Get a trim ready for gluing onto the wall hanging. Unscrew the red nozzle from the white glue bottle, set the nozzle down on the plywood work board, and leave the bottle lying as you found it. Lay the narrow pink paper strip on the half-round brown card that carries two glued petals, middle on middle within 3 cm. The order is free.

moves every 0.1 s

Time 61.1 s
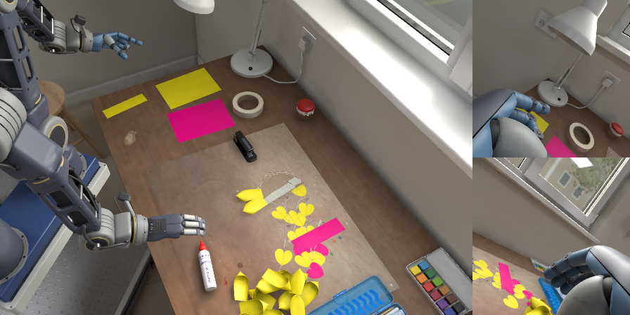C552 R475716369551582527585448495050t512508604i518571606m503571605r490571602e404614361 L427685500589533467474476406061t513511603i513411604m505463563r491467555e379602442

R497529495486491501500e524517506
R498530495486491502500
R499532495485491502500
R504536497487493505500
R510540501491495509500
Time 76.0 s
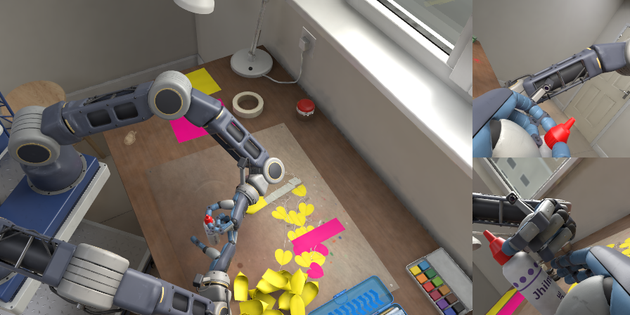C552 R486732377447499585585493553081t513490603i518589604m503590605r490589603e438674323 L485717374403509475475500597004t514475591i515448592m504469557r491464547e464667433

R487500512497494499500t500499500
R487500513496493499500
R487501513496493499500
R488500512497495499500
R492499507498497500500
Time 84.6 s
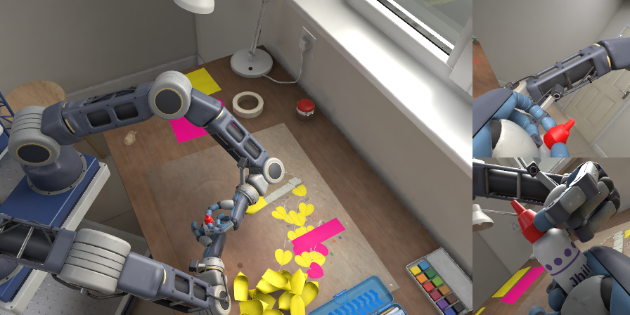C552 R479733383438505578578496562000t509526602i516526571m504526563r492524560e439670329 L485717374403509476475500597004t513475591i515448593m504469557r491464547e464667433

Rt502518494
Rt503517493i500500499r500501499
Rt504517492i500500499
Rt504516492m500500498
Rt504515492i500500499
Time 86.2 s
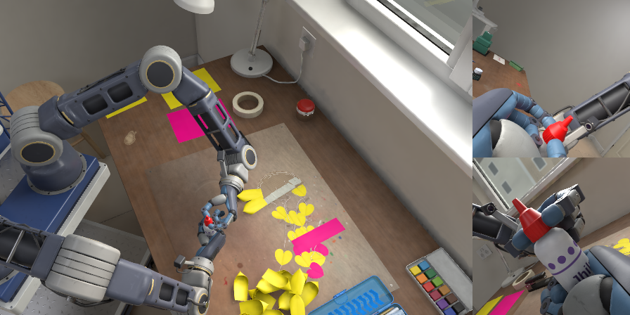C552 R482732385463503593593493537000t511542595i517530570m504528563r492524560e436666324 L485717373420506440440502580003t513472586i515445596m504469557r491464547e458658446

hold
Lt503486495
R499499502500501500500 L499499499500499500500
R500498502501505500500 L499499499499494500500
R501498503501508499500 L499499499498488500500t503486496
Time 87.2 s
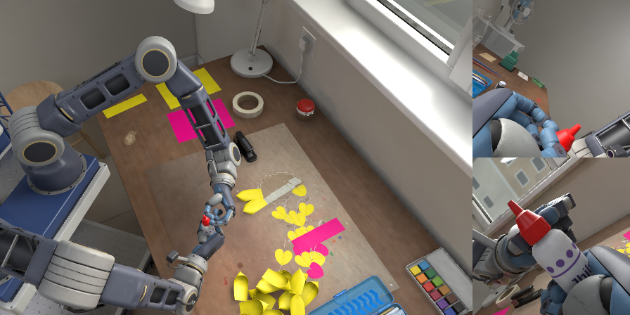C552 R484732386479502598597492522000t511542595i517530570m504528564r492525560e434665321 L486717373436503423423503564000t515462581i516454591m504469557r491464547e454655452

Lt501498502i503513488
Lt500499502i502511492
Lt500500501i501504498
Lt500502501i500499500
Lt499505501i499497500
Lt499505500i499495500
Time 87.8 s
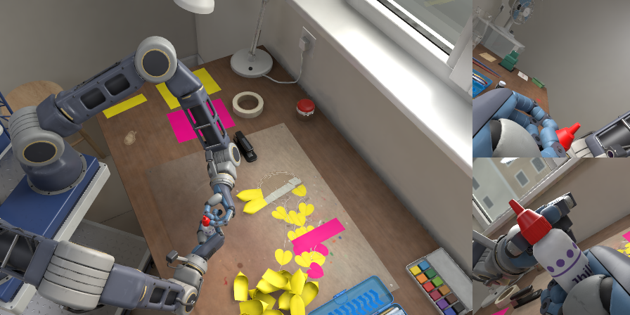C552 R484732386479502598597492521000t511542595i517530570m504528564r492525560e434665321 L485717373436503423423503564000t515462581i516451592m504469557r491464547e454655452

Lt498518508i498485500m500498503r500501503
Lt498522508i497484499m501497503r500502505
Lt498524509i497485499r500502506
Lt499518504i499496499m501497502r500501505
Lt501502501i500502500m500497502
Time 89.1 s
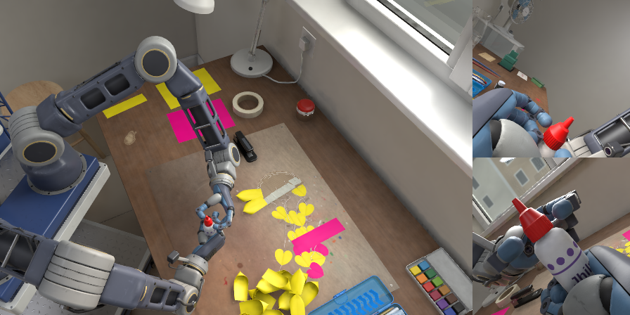C552 R484732385478502598597493522000t511542595i517530570m504529564r492525560e434665321 L485717373436503423423503564018t513482590i514439592m505463563r492466555e454655452

R498499500499495500500 L499499500502507497500
R496499500499490500500 L500498500504513495500
R496499499499488500500 L500498500505516494500m499500500
R496499499499488500500 L500498500505516493500
R496499498499488500500 L500499500504516493500m500500499
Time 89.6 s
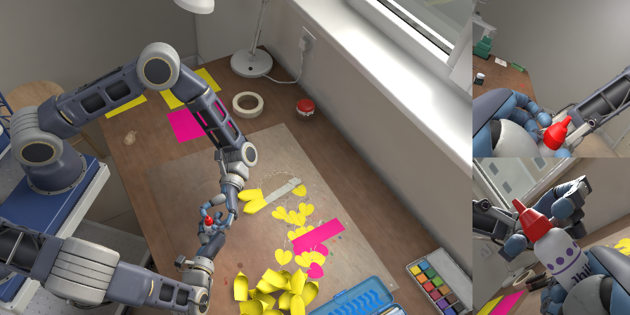C552 R482732385460503592592493540000t511542595i517530570m504529564r492525560e436666323 L485718373420516443442505582018t513482590i514439592m505463563r492466555e457655445

R496499498498488500500 L500499500503516493500
R496499498498488501500 L500499499503516493500
R496499498499489501500 L500498499503516492500
R496499498499489500500 L499498500502516492500
R497499498499489500500 L499498500501514493500
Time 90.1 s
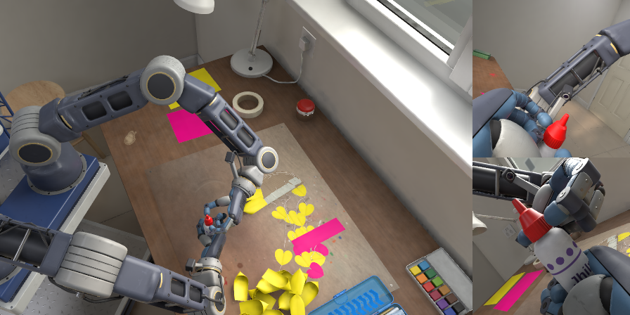C552 R480733383441505581581496559000t511542595i517530570m504529564r492525560e438669327 L485718374410531470471507595018t513482590i514439592m505463562r492466555e460658436

R498499499499493500500 L500499499501509496500
hold
hold
R499499500 L499499501
Lt501495500i501505500
L498498500
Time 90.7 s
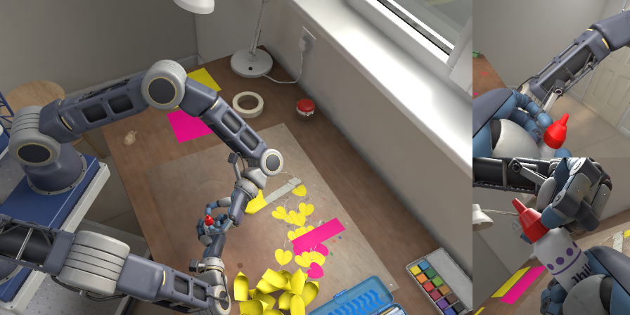C552 R480733383438505578578496562000t511542595i517530570m504529564r492525560e439670328 L485718374409533475476507597015t514480590i514441592m505463562r492466555e461659434

L497498499i501505500
L496499499i500505500
Li500505500
L497500500t500499500i500503500
L497500499t500502500i500501499
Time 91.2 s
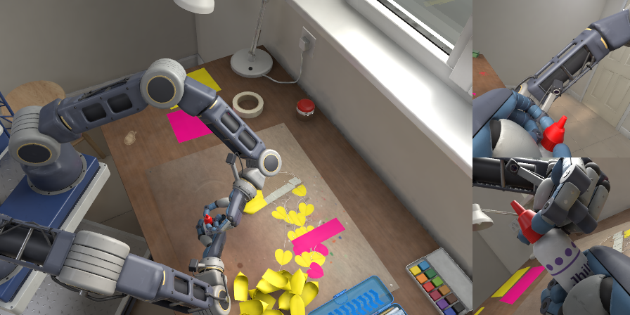C552 R479733383438505578578496562000t511542595i517530570m504529564r492525560e439670328 L484718374409533475476507597010t514477590i515446592m505463562r492466555e461658434

Lt500494497i501507496m500500499r500500499
Lt501486494i503514492m500500497r500500497
L498499500t502481491i504517490
Lm500500497
Lt502481491i503517491m500500498r500500498
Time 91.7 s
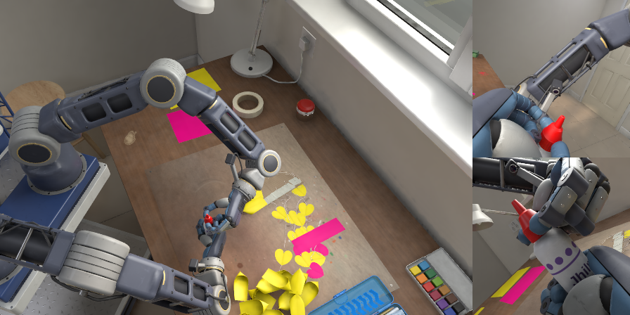C552 R480733383438505578578496562000t511542595i517530570m504529564r492525560e439670328 L484718374409533475476507597006t514475589i515449590m505463558r492466552e461658434

Lm500500498r500500498
Lm500500498r500500498
Li503517490m500500498r500500498
hold
Lm500500498r500499498
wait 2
Li503518489m499504501r500500499
hold
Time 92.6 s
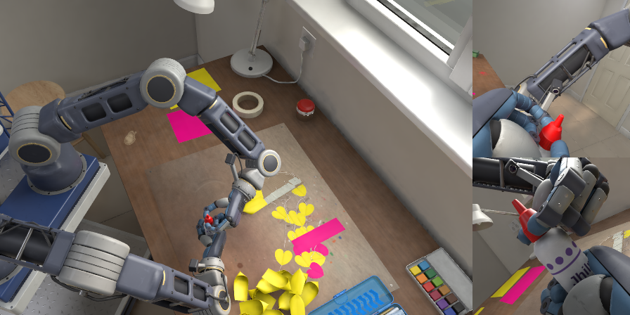C552 R480733383438505578578496562000t511542595i517530570m504529564r492525560e439670328 L484718374409533475476507597004t514474590i516448591m505465555r492466548e461658434

hold
Lm500503503
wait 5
R501499501501505499500 L499500501499492500500
R502499502501511499500 L499500501499485501500
R502498503501513499500 L498499500499482501500m500500501e491485514
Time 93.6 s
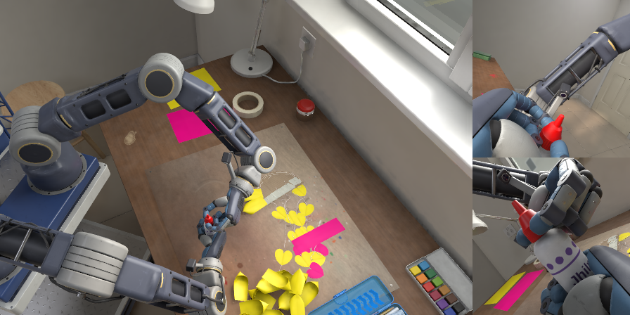C552 R480733384445505583583495556000t511542595i517530570m504529564r492525560e438669327 L484718374412532464465507593002t514474589i515448592m505469558r492466548e459656438

R503498502501513499500 L498499500499482501500
R503499502500513499500 L499499500499482501500
R502499502500513499500 L499499500498483501500m500501499
R501498501500508500500 L499499500499489500500
hold
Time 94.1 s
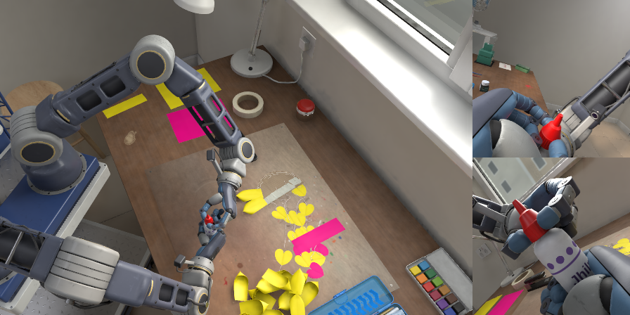C552 R483733385463504593593494537000t511542595i517530570m504529564r492525560e436666323 L484718373426530440439509579002t514473588i515448593m505468557r492466548e454649445

Lm500502499
Lm500503500
R499499500500501499500 L499499500500498501500m500503501
R501499501500506499500 L499499500499492501500
R502499501500511499500 L498499500499485501500
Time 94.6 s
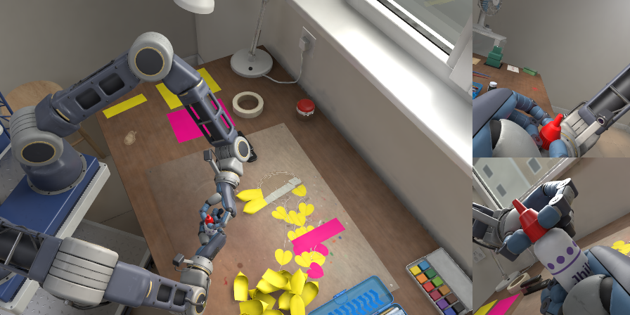C552 R483733385467504594594493533000t511542595i517530570m504529564r492525560e435665323 L484718372429529436435509575001t514473589i515449593m505470557r492466548e453648446

R502498501501513499500 L498499500499482501500
R503498501501513499500 L499499500499483501500
R502499501500508499500 L499499500499489501500
hold
hold
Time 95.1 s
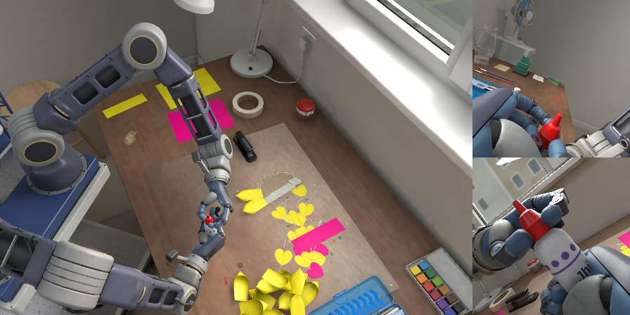C552 R485732385482503598598492518000t511542595i517530570m504528564r492524560e434664320 L485718372445527421420508559001t514473588i515449594m505470556r492466548e449646452

R499499500500501500500
R499499500500502500500 L499499500500498500500
R501499501500506500500 L499499500499491500500
R503499501501511499500 L499499500499484501500
R503499501501513499500 L499499500499482501500
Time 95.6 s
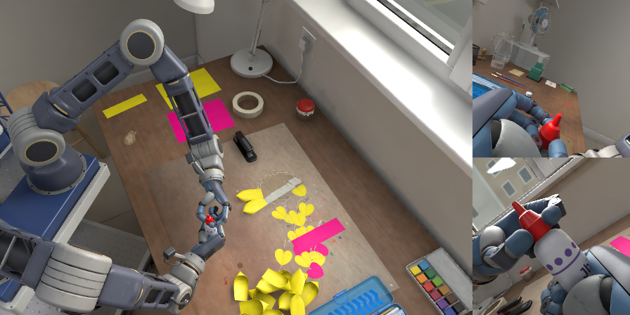C552 R487732386493502600599491507000t511542595i517530570m504529563r492525560e434664319 L485718372457526413412508546001t514473588i515449594m505470556r492466548e448645455

R502499501500513499500 L498499500499483501500
R501499501500508499500 L498499500499489501500
R500499500500503500500 L499499500
L499499499500499500500
hold
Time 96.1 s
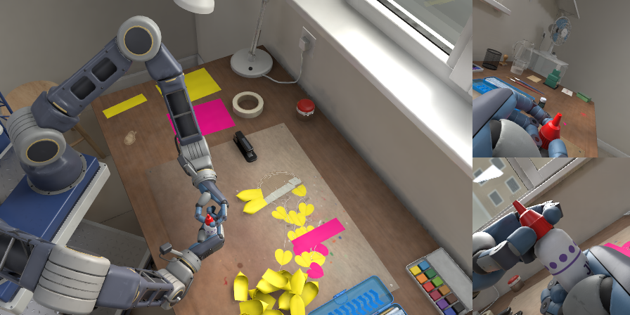C552 R487732386502502600600491498000t511542595i517530570m504529564r492524560e433664318 L485718372468525408406508534001t514473588i515449594m505470556r492466548e446644458

L499499500
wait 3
Rt503521489i499498492m501500493r500501494
hold
Rr500501495
Rt503518490i500498491r500501497
hold
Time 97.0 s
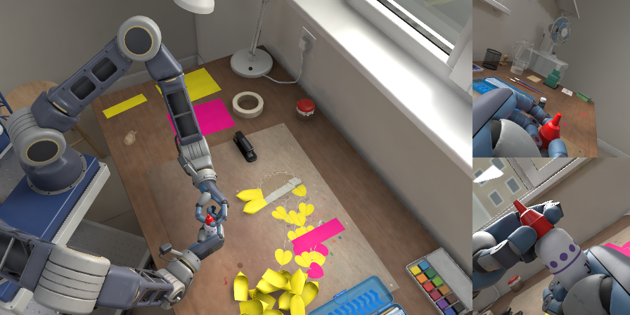C552 R487732386502502600600491498000t510545595i517531566m504530563r492524558e433664318 L485718372468525408406508535000t514473588i515449594m505470556r492466548e446644457

hold
Rt504517490
hold
hold
R501499500500505500500 L498499500499493500500
R503498500501509500500 L498499500499487501500
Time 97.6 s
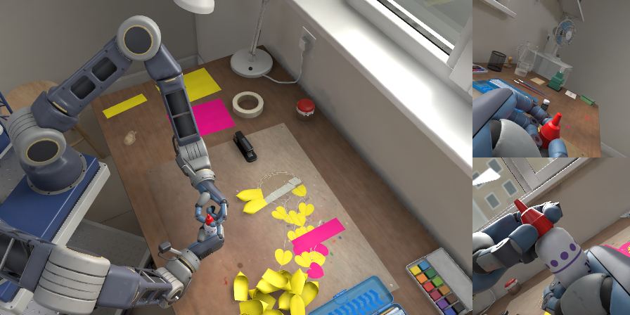C552 R488732386507502600599490493000t510546594i517531564m505529563r493524557e433664318 L486718372474524406404508528001t514472588i515449594m505470557r492466548e446644458

R503498500501510500500 L498499500499486501500
R502499499500510499500 L499499500499487501500m500498502
R501499500500506500500 L499500500500491500500m500498502
Lm500498502
R500499501500501500500 L499499501500498500500m500501504
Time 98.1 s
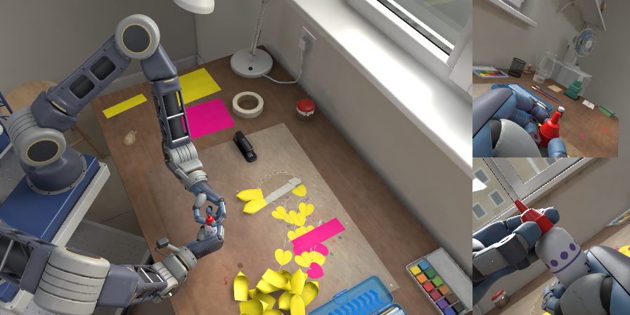C552 R489732386517501599598490483000t511546594i517531564m505529563r493524557e433665318 L486718371487524404401508515002t514472587i515449595m505466556r492466548e445643458

Lm500503503
R499498500500502500500 L498499500499497500500m501503502
R501498499501506500500 L498499500499491501500
R503499499501511499500 L499499500499485501500
R504499499501514499500 L499499500498481501500
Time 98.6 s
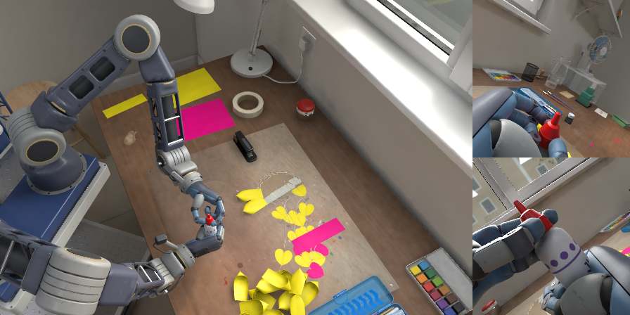C552 R491732385528500596595489472000t511546594i517531564m505529562r493524557e433665318 L486718371502522402400507500001t514472588i515450595m505466556r492466548e445643457

R503499498501513500500 L498499500498482501500e506502490
R502499499501508500500 L498500501500488501500m498504501
Lm498505500
Lm497505499
Lm498505499
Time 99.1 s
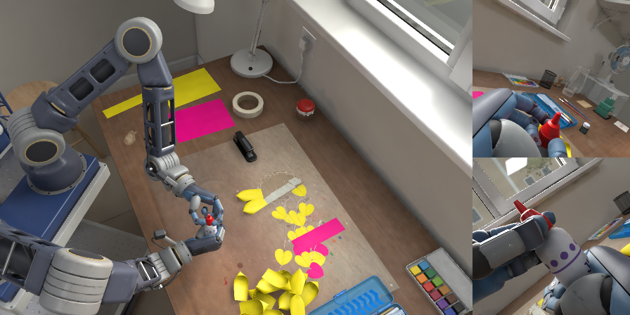C552 R492732385536499593593489464000t511546594i517531564m505529562r493524557e434667318 L487718371514522403401506487000t514472588i515449596m503469555r492466548e447642454

Lm499502503
Lm501500507
Lm502499509
Lm503498509
Lt502486493m503498509
L499499500499499500500m502498509
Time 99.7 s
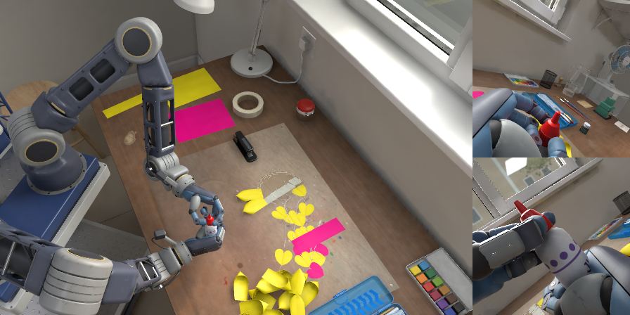C552 R492732385537499593592489464000t511546594i517531564m505529563r493524557e434667318 L487718371514522403401506487000t514471588i515448596m505470557r492466548e447642454

R499499499500501500500 Lm500498509
hold
hold
hold
R501498500501506500500 L499499500499492500500
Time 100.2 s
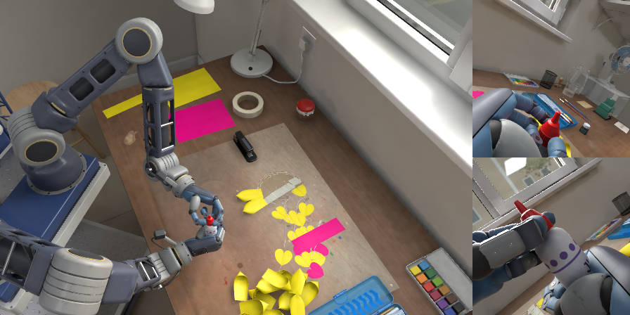C552 R492732385538499592592489462000t511546594i517531564m505529563r493524557e434667318 L487718371516521404401506485000t514471588i515448596m506470557r492466548e447643453

R502498499501511500500 L499499500498484501500e508505490
R502498498501513499500 L499499500498481501500
R502498498501513499500 L499499501499482501500
R501499499501509500500 L499500501499489500500
L499500501499495500500m497503503
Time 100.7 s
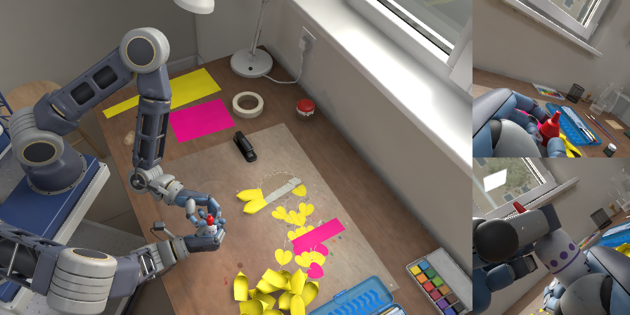C552 R494732384554498584584489446000t511546594i517531564m505529562r493524557e435669320 L487718371539520410408504461000t514471587i515448597m506468559r492466548e451644447

Lm497503502
Lm497504501
Lt502489495i502514489m499501500
Lt500496499i500505497m500500501
L498499502t500501500i500499500m501498501
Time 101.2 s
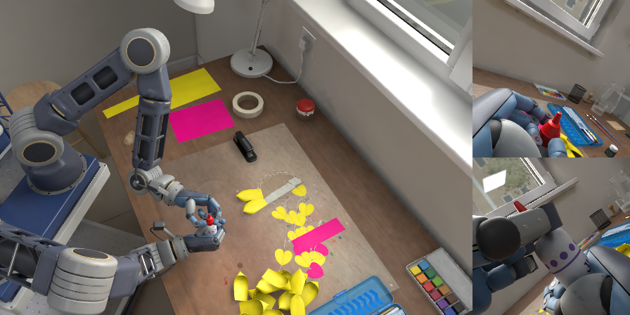C552 R494732384555497584583489446000t511546594i517531564m505529562r493524557e435670320 L487718372540520411409504460001t514472588i515447598m503468559r492466548e451645447

L498499503t499503500i500497499m501499501
L498500504t499505500i500496499
Lt499513502i499487495m501498502r500501503
R499499500500499500500 L498499502500501500500t500514502i499489493m501497502r500501505
R498499501500494500500 L499498501500508499500t500507502i499494495m501497502r500500506e495499510
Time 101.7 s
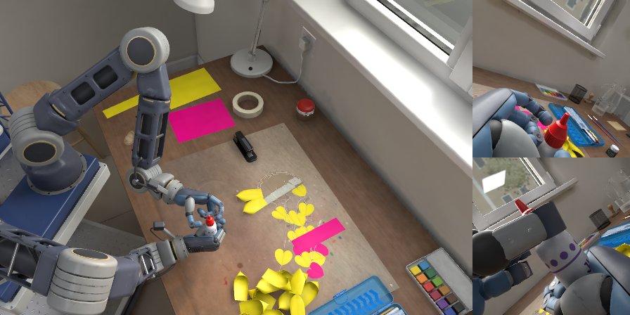C552 R494732384554497584584489446000t511546594i517531564m505529563r493524557e435670320 L487718373539520410408503461022t513485590i514435592m505466561r492467551e450645448

R496499502499490501500 L500498501501514499500t501499501i500502498
R496499502499488501500 L500499501501517499500i500504500m500498501r500500503
R496499502499487500500 L500499500501518499500m500499501r500500502
R495499501499487500500 L500499501501518499500t500499500e492500516
R495499501499488501500 L500499501501517498500
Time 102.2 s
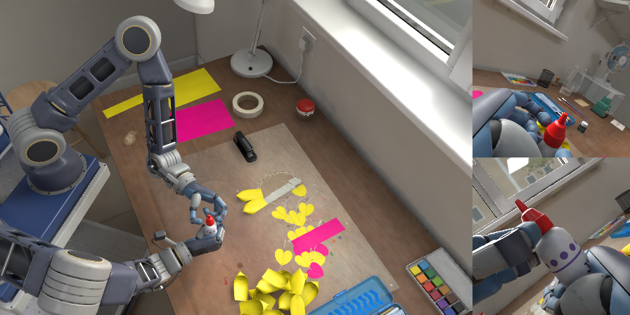C552 R491732385533499594594489467000t511546594i517531564m505529563r493524557e434667318 L486718373509521403400506493018t514482590i514438591m505464562r492466555e446643456

R495499501499488501500 L500499500501517498500
R495499501499487501500 L500499500501518499500e497505511
R496499501499487501500 L500498501502517499500
R496499500499487500500 L500498500502517499500
R495500500499488500500 L500499500501518499500
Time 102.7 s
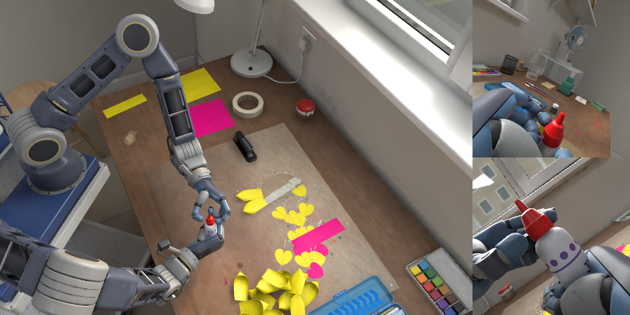C552 R488732386509501600599490491000t511546594i517531564m505529563r493524557e433665317 L486718373477524406404508525018t514482590i514438591m505464562r492466555e444644460

R495499500499488501500 L501500500501518499500
R495499500498487501500 L500499500501517499500
R495499500498487500500 L500498499501517499500
R495499500499488500500 L500499499501517499500
R496499500499488501500 L500499499501518498500
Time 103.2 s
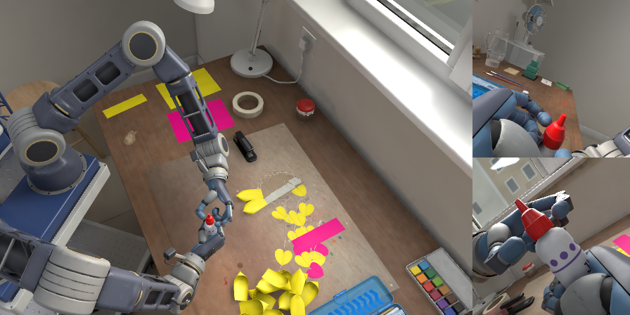C552 R485732386485503599599492515000t511546594i517531564m505529563r493524557e433664318 L486718373448526419417509556018t514482590i514438591m505464562r492466555e448647456

R496499499499487501500 L500499500501518498500
R495499499499487501500 L500499499501517499500
R495499499499488500500 L500499499501517499500
R496499499499488500500 L500499499501517499500
R496499498499487501500 L500499499501517499500
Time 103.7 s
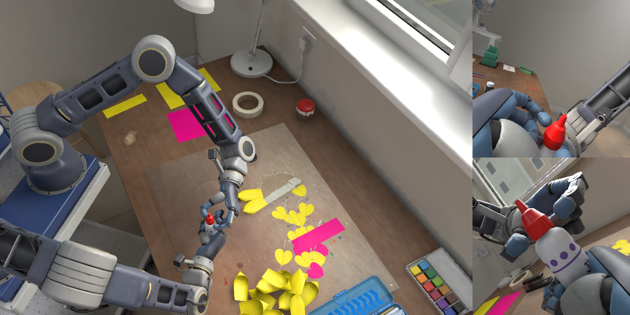C552 R483733385464505593593493536000t511546594i517531564m505529563r493524557e435666321 L486718374427529438438509578018t514482590i514438591m505464562r492466555e454651448

R495499498499487501500 L499499499502518499500
R496499498500488500500 L499499499502518499500
R496499498500488500500 L500499498501517499500
R496499498499488501500 L500499498501517499500
R496499498499488501500 L500499499501516499500
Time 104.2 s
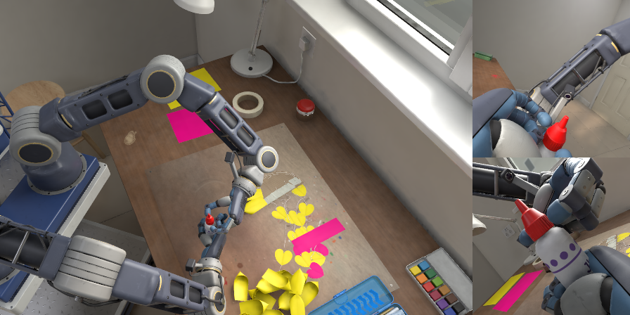C552 R480733383441505581581496559000t511546594i517531564m505529563r493524557e438669325 L486718374410532470470507595018t514482590i514438591m505464562r492466555e460658438

R497499499499492500500 L499499500501510500500
L499499500500503500500
hold
hold
L497499500t500496500i500505500
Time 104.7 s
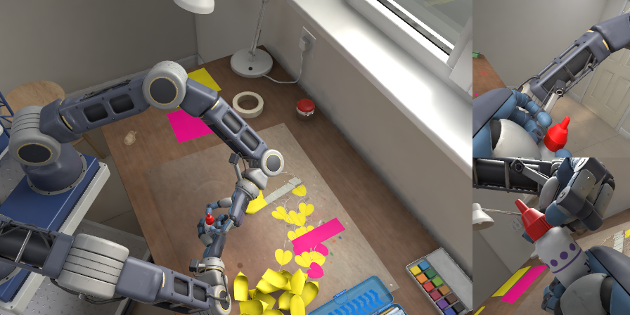C552 R479733383437505578578496563000t511546594i517531564m505529563r493524557e439671327 L485718374409532475476507597018t514482590i514438591m505464562r492466555e461661435

L496499501
L497499501t501496500
L497500500i501505500
L496500499t501498500i501505500
L496500499t500498500
